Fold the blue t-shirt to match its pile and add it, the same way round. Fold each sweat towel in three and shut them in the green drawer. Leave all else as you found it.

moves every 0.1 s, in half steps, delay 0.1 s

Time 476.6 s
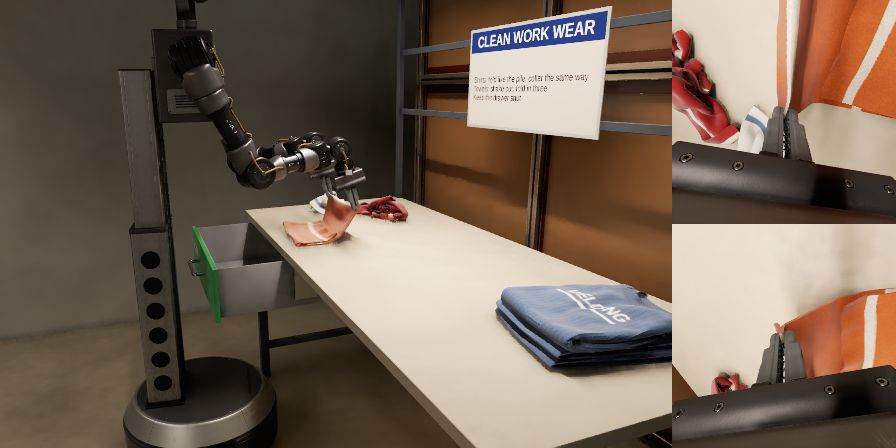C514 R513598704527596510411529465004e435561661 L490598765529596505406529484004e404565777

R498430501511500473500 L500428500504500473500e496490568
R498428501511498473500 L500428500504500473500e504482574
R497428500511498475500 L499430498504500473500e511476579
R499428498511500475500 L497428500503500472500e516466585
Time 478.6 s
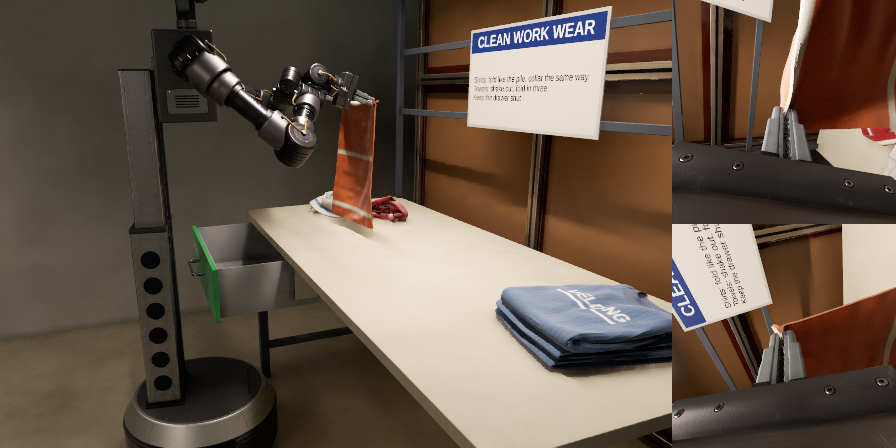C514 R530508712587535534467594487004e469538635 L506508773592536516465593494004e429519830

Le505486503
R502496499 L501496502
R499500498502500499500 L500498500500500497500
hold
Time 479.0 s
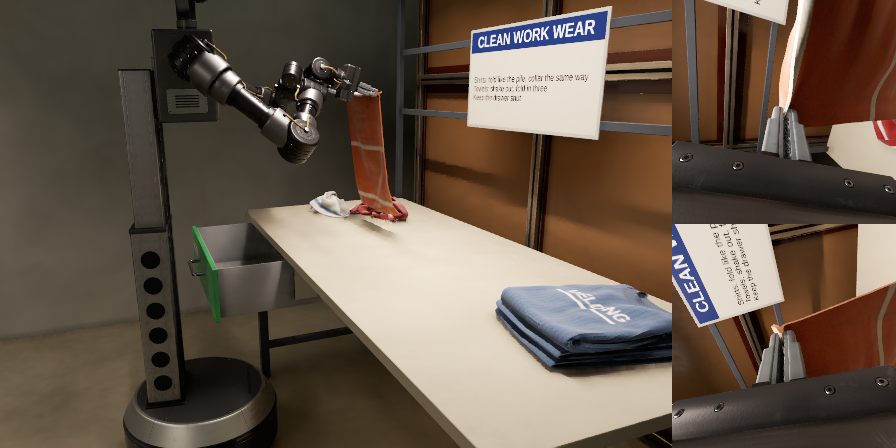C514 R531503713588532534470595488004e471535638 L508503773593533516468595495004e431516830

hold
hold
R500500500 L500500500
hold
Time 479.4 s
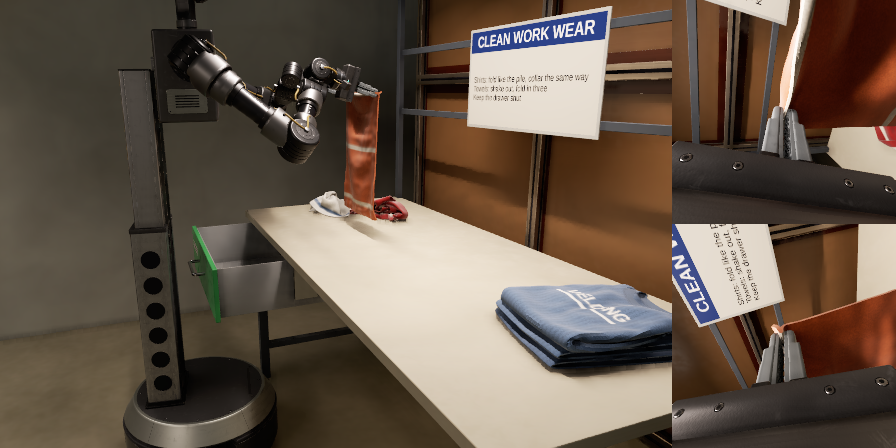C514 R531503713588532534470595488004e471535637 L508503773593532516468595495004e431515830

hold
hold
hold
hold
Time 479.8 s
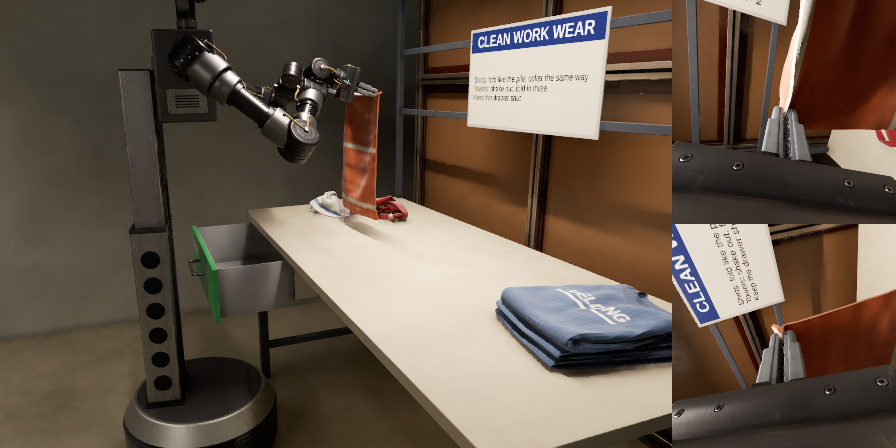C514 R531503713588532534470595488004e471535637 L508503773593532516468595495004e431515830

hold
hold
hold
hold
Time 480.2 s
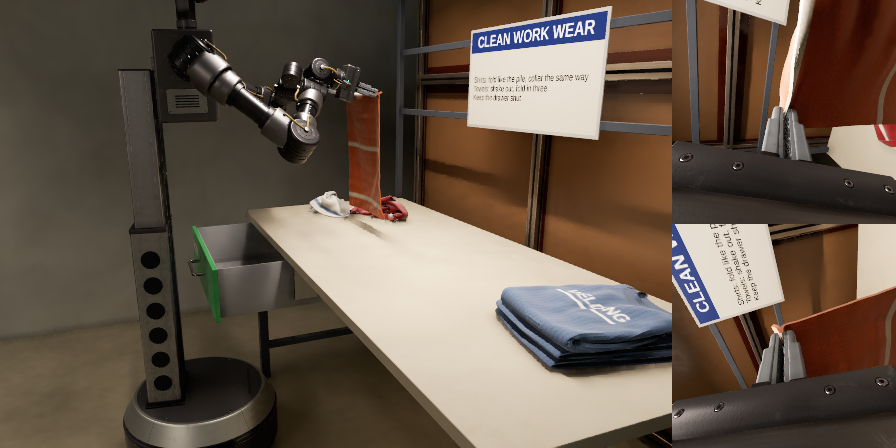C514 R531503713588532534470595488004e471535637 L508503773593532516468595495004e431515830

hold
hold
hold
hold
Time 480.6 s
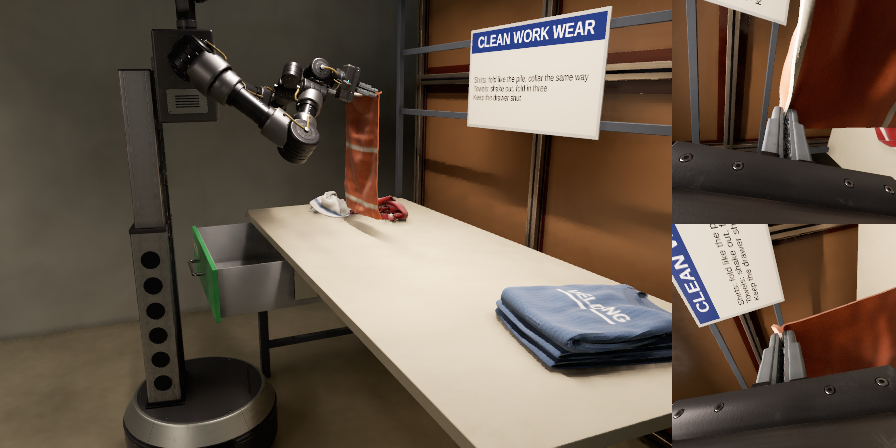C514 R531503713588532534470595488004e471535637 L508503773593532516468595495004e431515830

hold
hold
hold
hold
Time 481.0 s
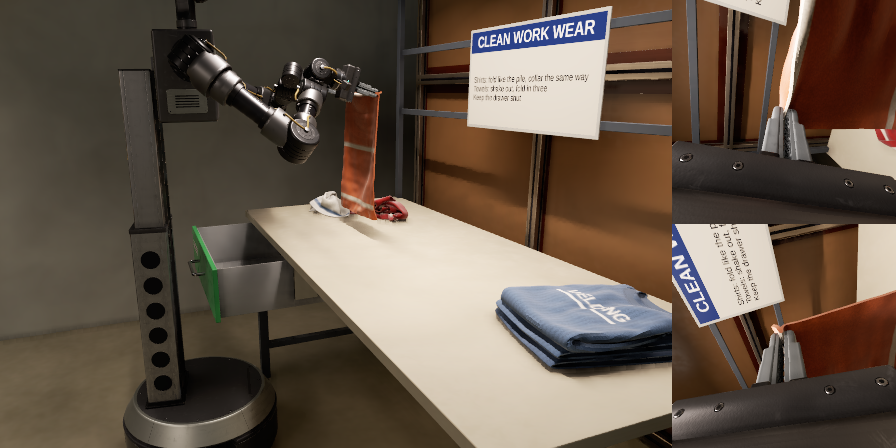C514 R531503713588532534470595488004e471535637 L508503773593532516468595495004e431515830

hold
hold
hold
hold
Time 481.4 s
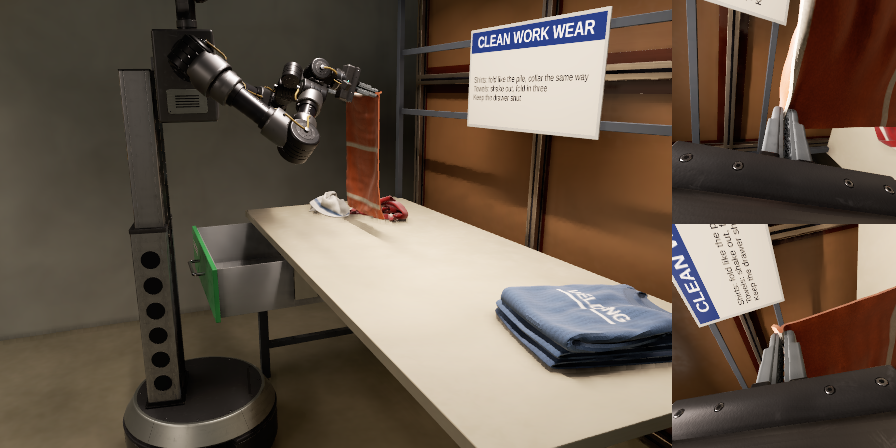C514 R531503713588532534470595488004e471535637 L508503773593532516468595495004e431515830

hold
hold
hold
hold
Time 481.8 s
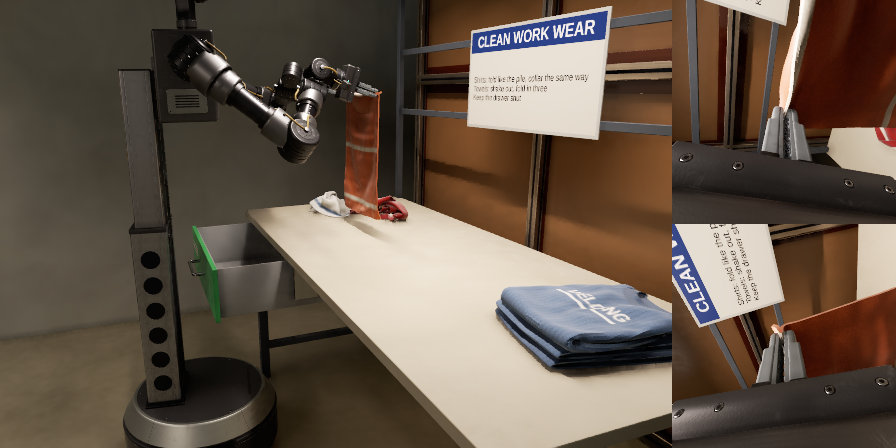C514 R531503713588532534470595488004e471535637 L508503773593532516468595495004e431515830

hold
hold
hold
hold
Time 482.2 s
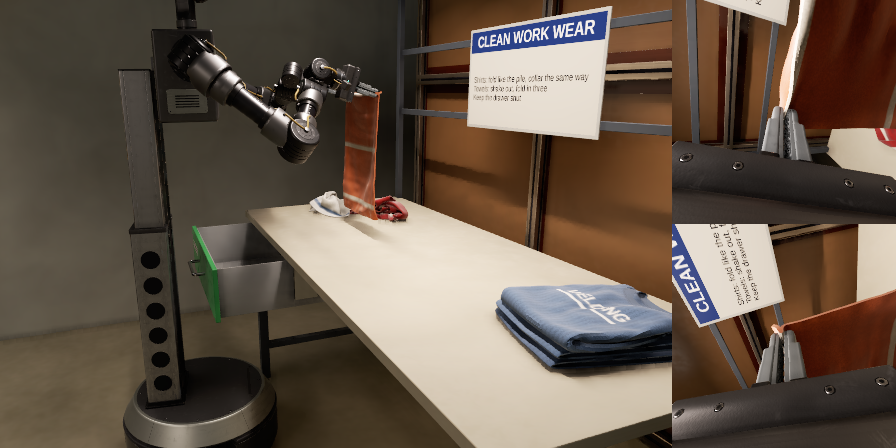C514 R531503713588532534470595488004e471535637 L508503773593532516468595495004e431515830

hold
hold
hold
hold
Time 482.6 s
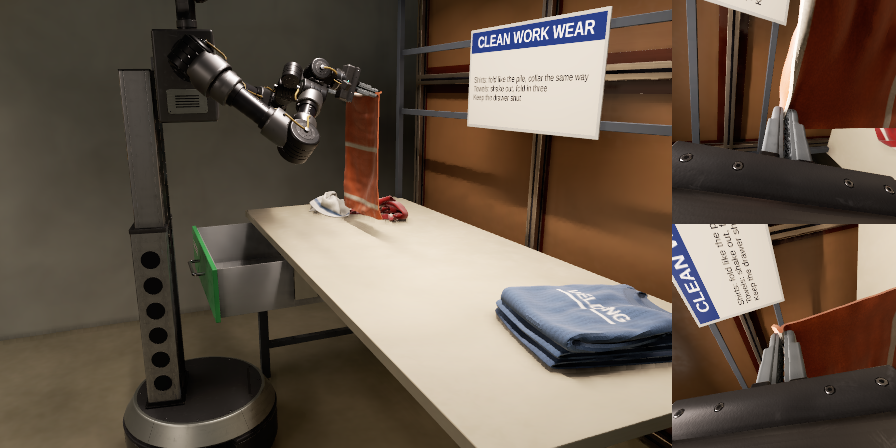C514 R531503713588532534470595488004e471535637 L508503773593532516468595495004e431515830

hold
hold
hold
hold
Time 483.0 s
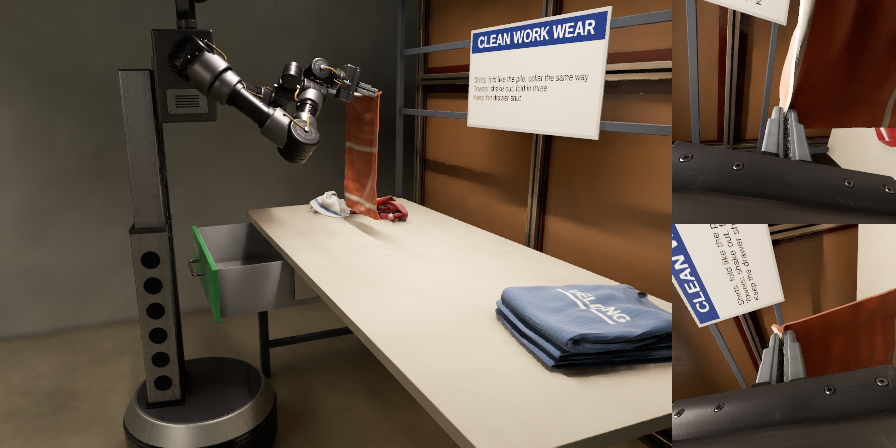C514 R531503713588532534470595488004e471535637 L508503773593532516468595495004e431515830

hold
hold
hold
hold
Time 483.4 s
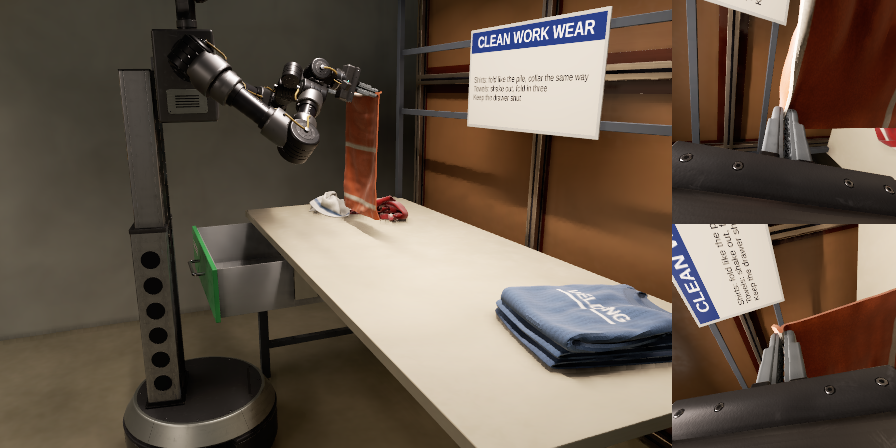C514 R531503713588532534470595488004e471535637 L508503773593532516468595495004e431515830

hold
hold
hold
hold
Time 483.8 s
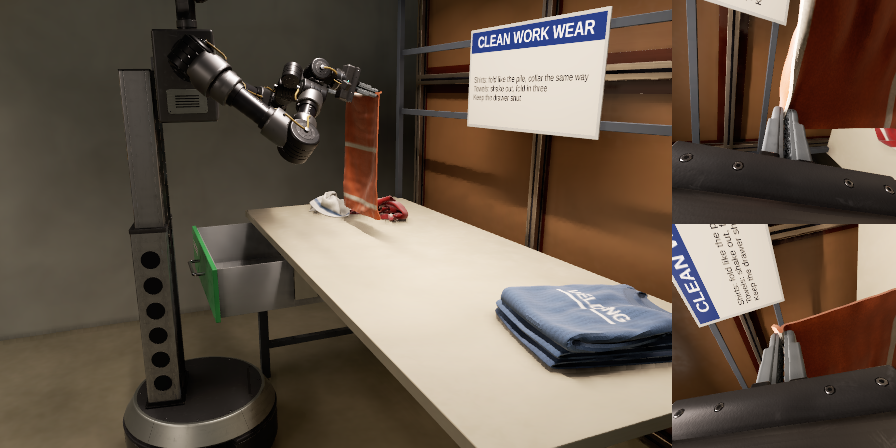C514 R531503713588532534470595488004e471535637 L508503773593532516468595495004e431515830

Le496514495
Le492534484
Le488546476
L500498500e488546473
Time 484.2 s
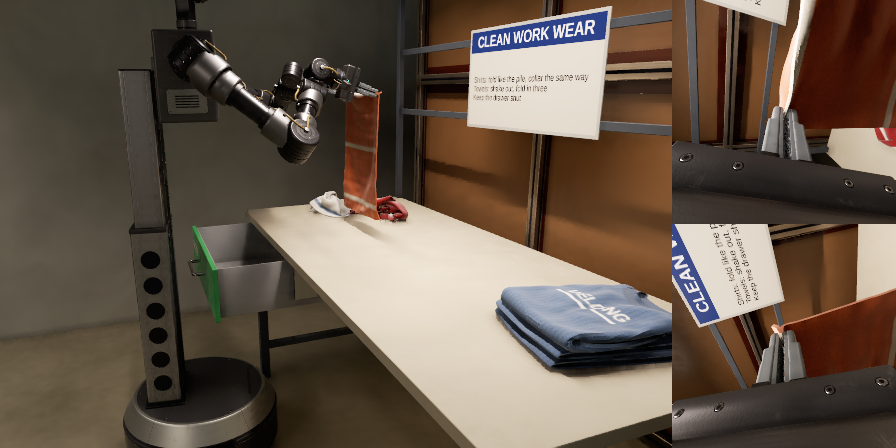C514 R531503713588532534470595488004e471535637 L507504773593532516468595495004e430519829

Le490544472
R502500499 L501500502e490540472
R517510504500500500500 L516512507500496500500e495526475
R536524512498500504500 L536526512498492504500e503510487
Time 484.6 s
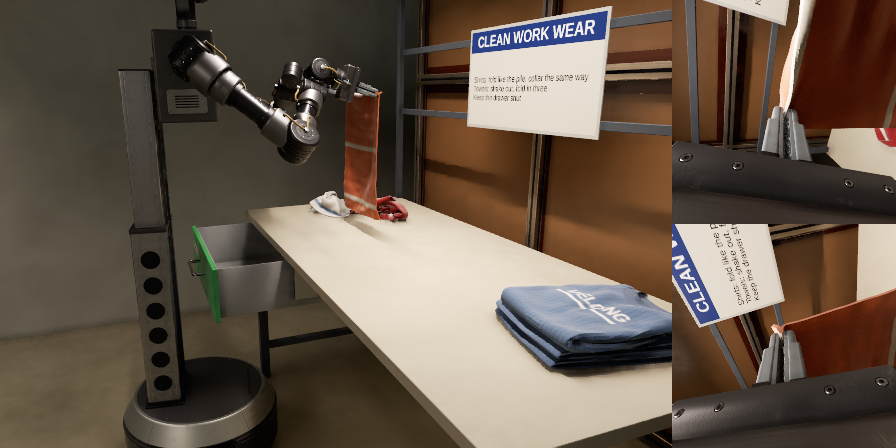C514 R532504713588532534470595488004e471536637 L508504773593532516468595495004e428529822

R537538511498500507500 L536536512498494507500e502506490
R524540506498500507500 L522538508498498507500e494518484
R513538500498500507500 L510538502498500507500e490524482
R507536496496500508500 L504536499499500508500e490524482
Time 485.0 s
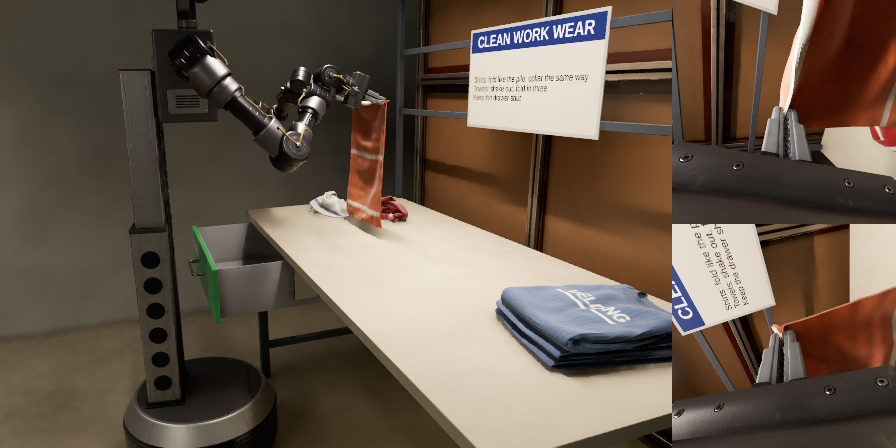C514 R538511715586537534465593487004e463544648 L514512776591537519464593492004e428533819

R496536495496500508500 L496534495499500508500e490518488
R486532493497500505500 L486532493498500507500e490508500
R480532491498500507500 L479532494498500507500e488506505
R475532492498500507500 L475532492498500507500e487508503
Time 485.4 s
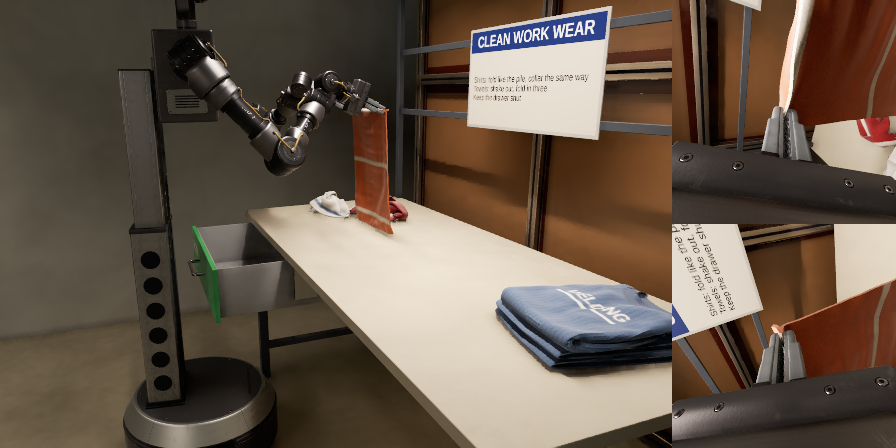C514 R537519714584542533461591484004e459547650 L513519774589543518458590491004e426537817

R469534487496500508500 L469536487499500508500e486510501
R462542482495500509500 L460540483498500510500e484510503
R456544482496500511500 L457544479497500513500e484512503
R456544482496500511500 L455544480497500513500
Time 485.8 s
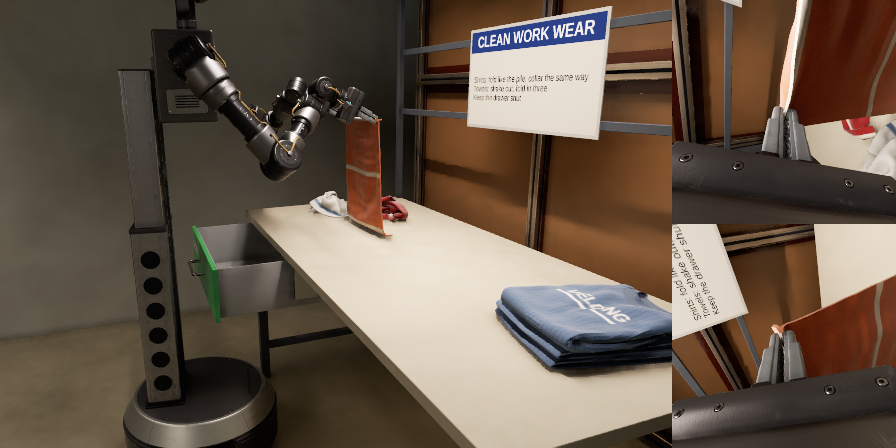C514 R531525711582547532456588483004e457550644 L507525772586547518454588491004e422538819

R455544480495500512500e492504462 L455544480497500513500
R456544482495500512500 L456544482497500513500
R458544483495500512500 L459546482497500513500
R459548482496500514500 L461550481497500513500
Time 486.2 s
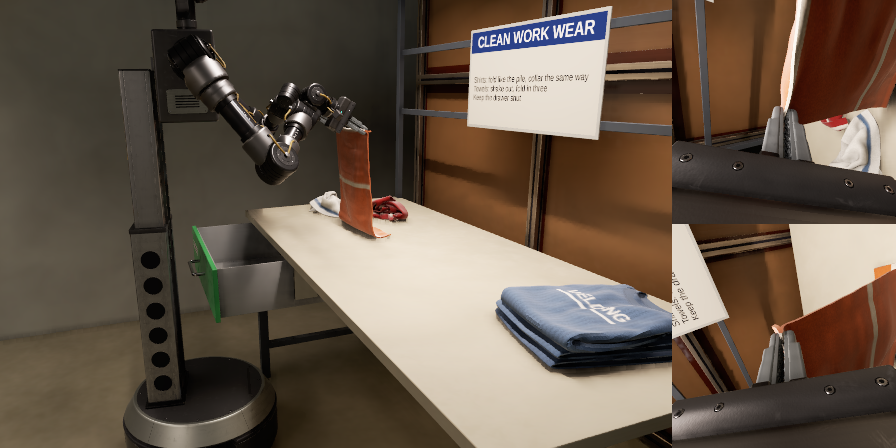C514 R521536707578555531449583480004e455551635 L497536768582555517446583489004e419541819

R459550482496500514500 L461550481497500515500
R459552482494500515500 L459552482497500515500
R462550482493500514500 L461550481497500515500
R460550483494500515500 L461550481497500515500
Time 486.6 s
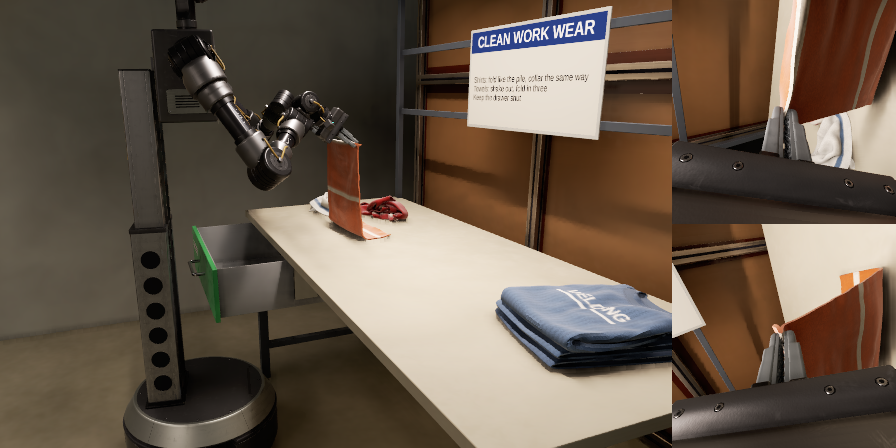C514 R513546703572563529441577477004e450554629 L489546764576563516438577487004e415545817

R462550482494500515500 L461550481497500515500
R461548481496500514500 L461550481497500515500
R461550481495500512500e476510481 L459550482497500515500
R461550481493500514500e478508479 L459548482497500515500
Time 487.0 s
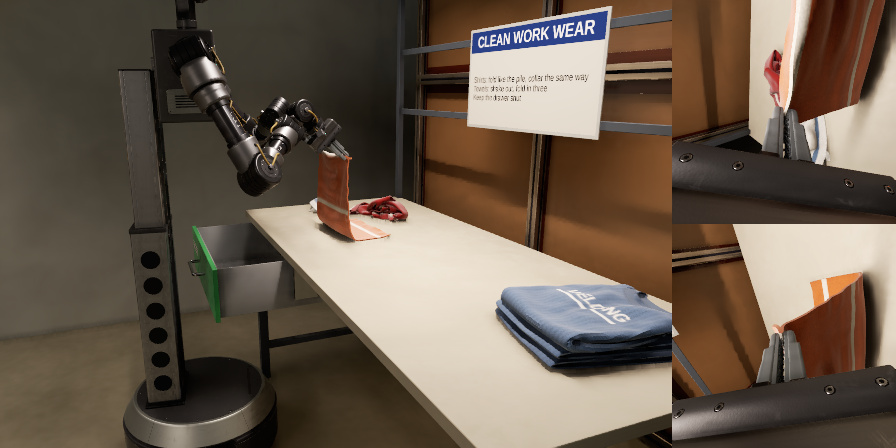C514 R504556699565571526434571474004e443557626 L481557760569571514430570486004e410549815

R462548482494500515500 L462546482499500514500
R463546484496500514500 L465546482499500514500
R466542484495500512500 L466544484497500513500e467526478
R468542483495502512500 L465544482496500514500e457534470
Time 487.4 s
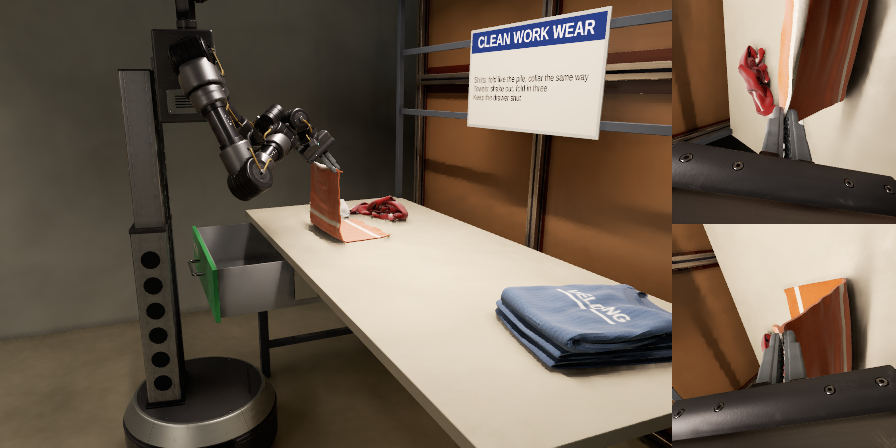C514 R497566696559578524428563472004e437560622 L473566756562578513424563485004e406553813

R466542481495500512500 L465542482497500513500e463528474
R465544482495500512500 L465542482497500513500e465524477
R465542482495500512500 L465542482497500513500e461526472
R465542482495500512500 L465544482497500513500e463524474
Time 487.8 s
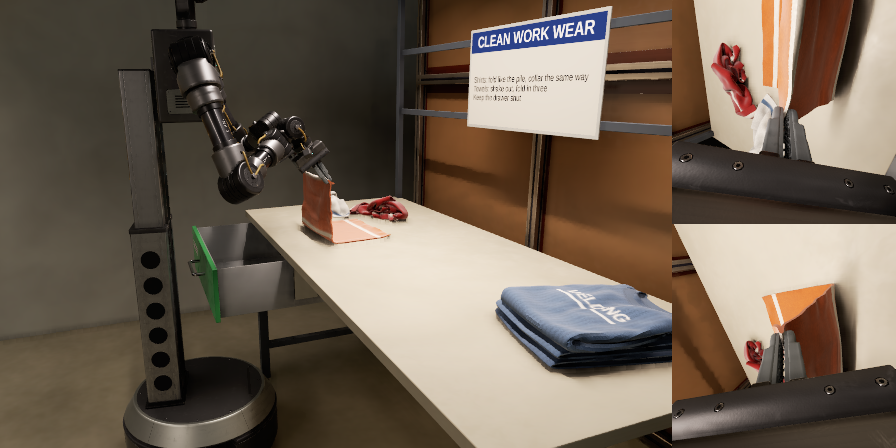C514 R490575692552583520423556470004e431562620 L466575753554583511419556483004e398559808

R465542482495500512500 L466542481497500513500e469516481
R465542482495500512500 L465542482497500513500e473512486
R461542481496500511500 L461542481497500513500e477510491
R457542479498500510500 L457542479498500510500e478508495
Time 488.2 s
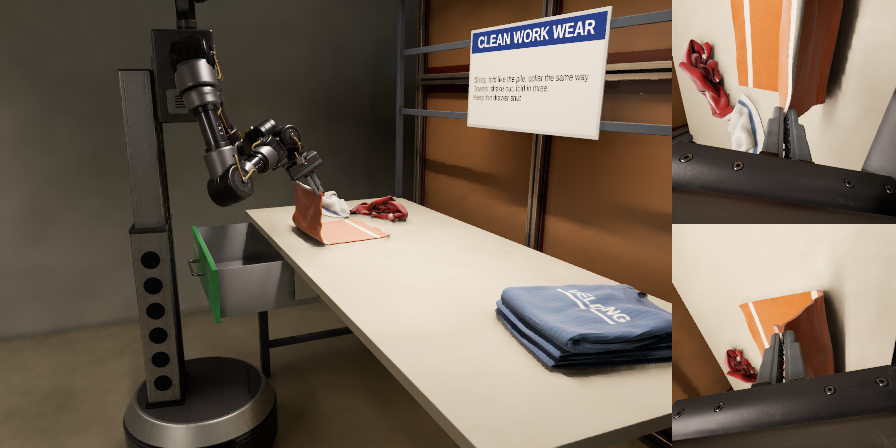C514 R482584688545588518419548468004e424564617 L458584749547588510414548482004e391562804

R455542477496500508500 L454542476498500510500
R454542476495500509500 L454542476498500510500
R454542476496500511500 L451542476498500510500
R455540477498500510500 L452540477498500510500
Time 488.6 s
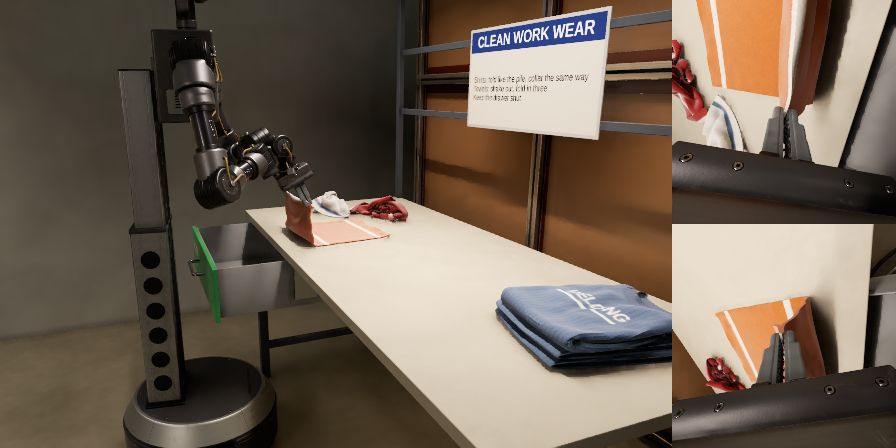C514 R473593683539591515416542467004e416565613 L449593744541591509411542482004e387564803

R467528486498500507500 L467528486
R486512493 L488512495
L499502498500500503500
hold
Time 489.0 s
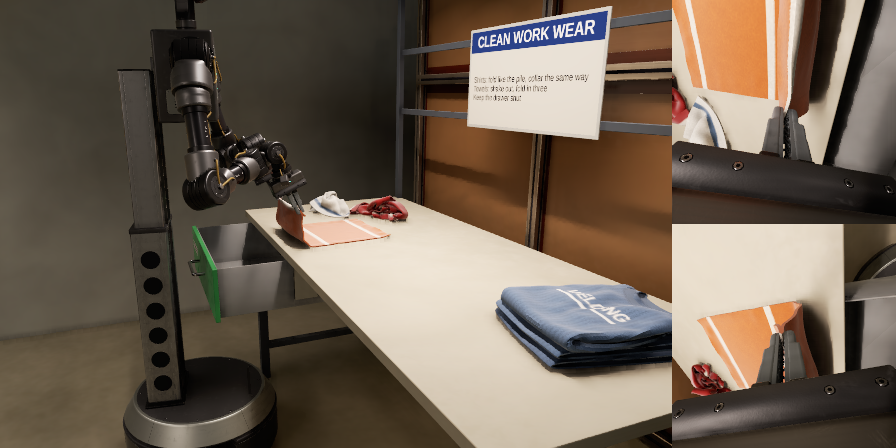C514 R467598681536592515414539466004e409565611 L443598741539592508410539481004e385564803

L500500500
hold
B496500500
B485500500
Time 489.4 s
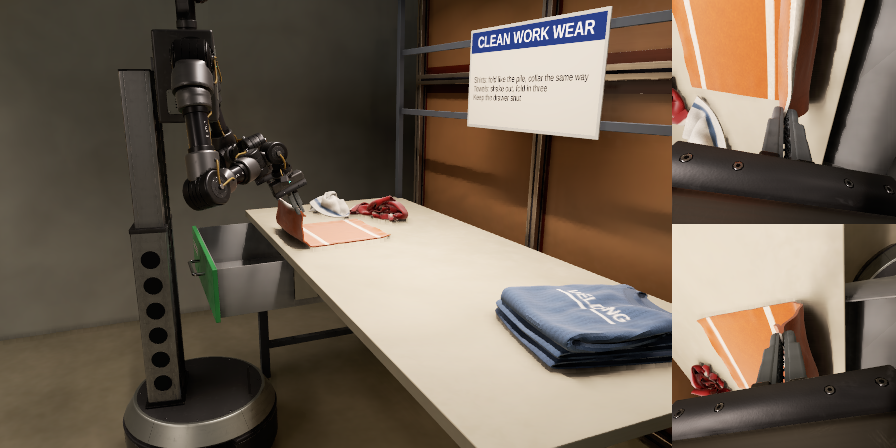C514 R467598681536592515414539466004e409565611 L444598741538592508410539481004e384564802

B470500500
B457500500
B448500500
B445500501
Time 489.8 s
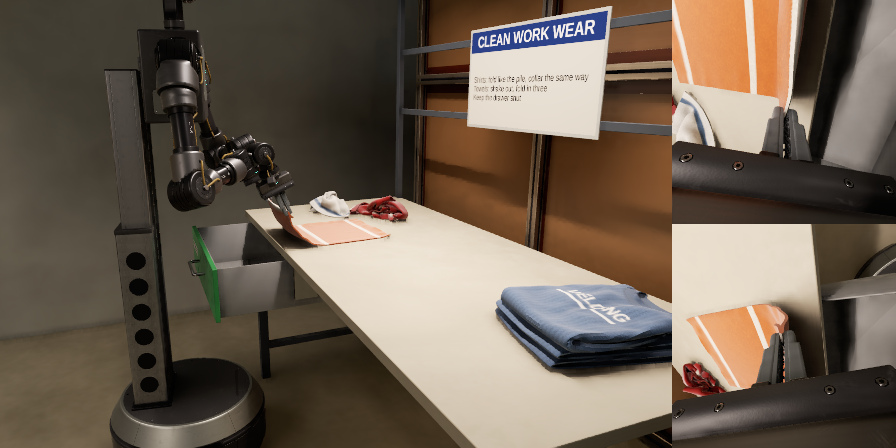C514 R454598678535592515414538466004e398565608 L430598739537592508410538481004e373564800

B446500501
B455500501
B467500500
B482500500
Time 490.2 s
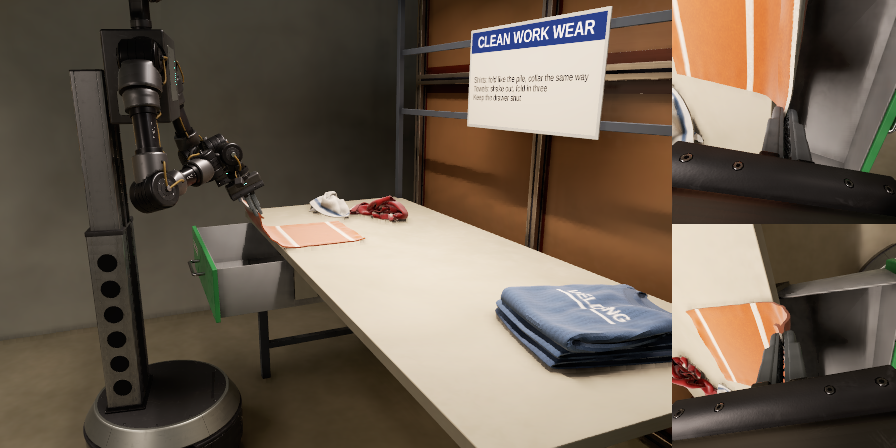C514 R432598673536592515414539466004e376565604 L408598734538592508410539481004e351564796

hold
hold
hold
hold
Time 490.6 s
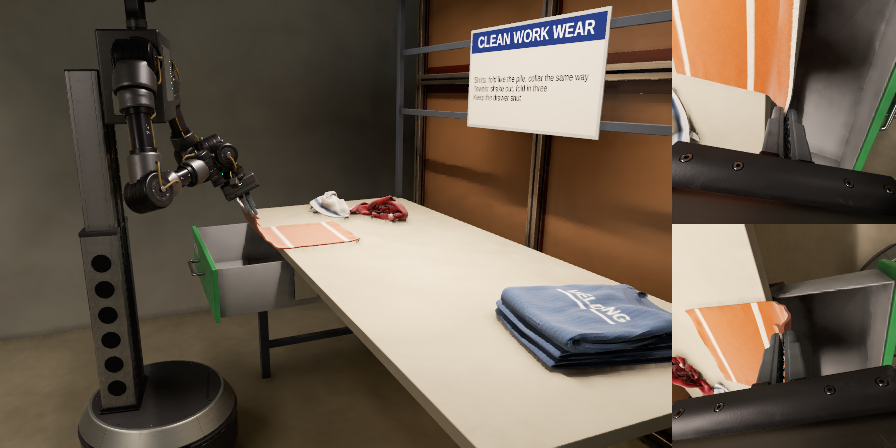C514 R431598673536592515414539466004e372565603 L407598734538592508410539481004e347564795

hold
hold
hold
R503500500
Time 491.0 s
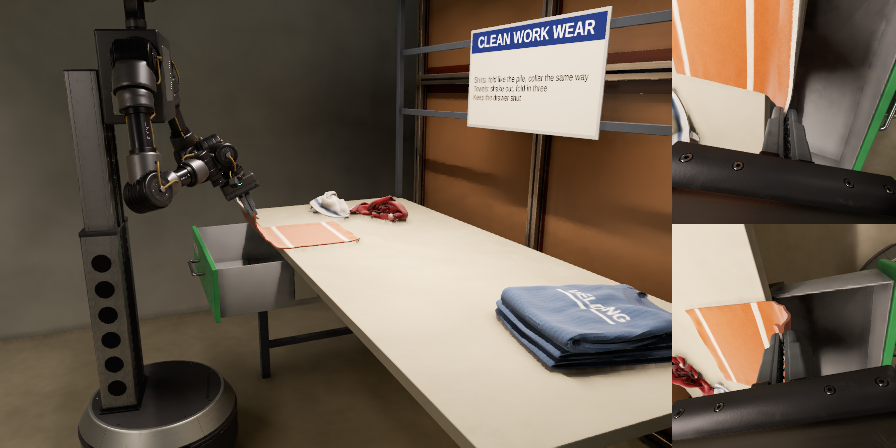C514 R430598673536592515414539466004e372565603 L406598734538592508410539481004e347564795

hold
hold
hold
B506500500
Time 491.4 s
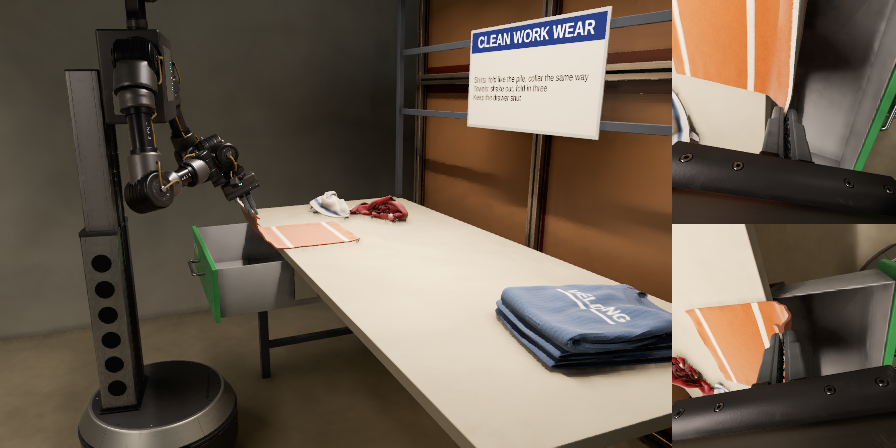C514 R430598673536592515414539466004e372565603 L406598734538592508410539481004e347564795

B519500500
B535500500
B546500500
B550500500
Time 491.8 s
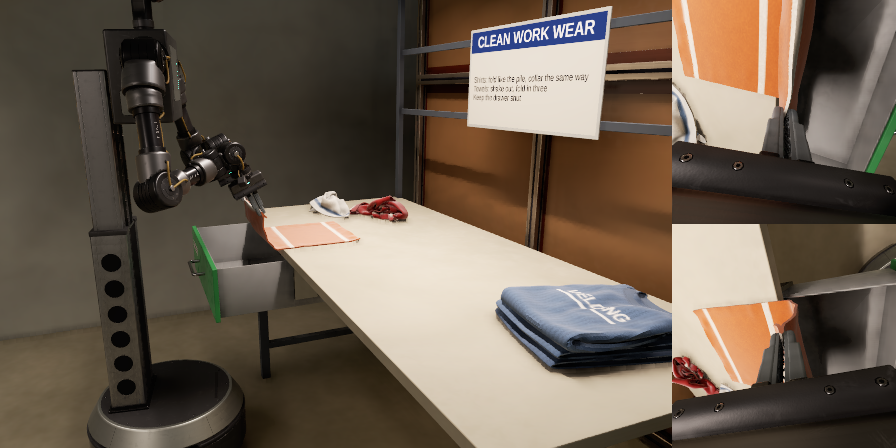C514 R436597674537592515415539466004e379565604 L412597735539592508410539481004e354564796

B545500500
B532500501
B516500501
hold
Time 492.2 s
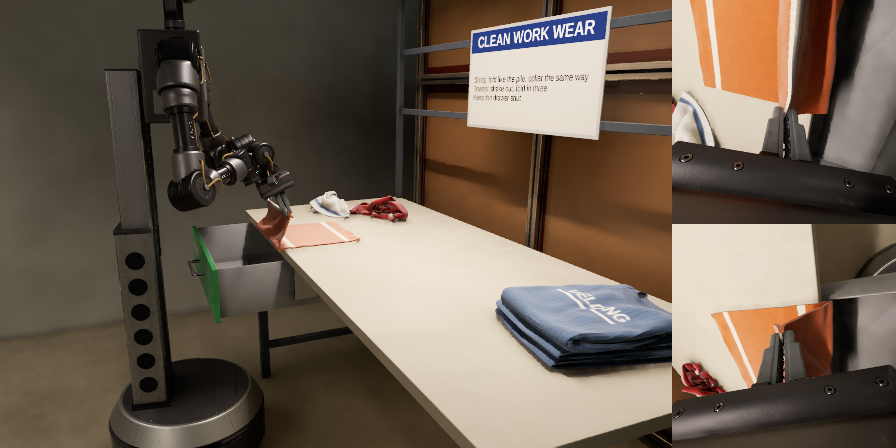C514 R458598679535593515414538466004e397565608 L434598740537593508409538481004e372564800

hold
hold
hold
hold
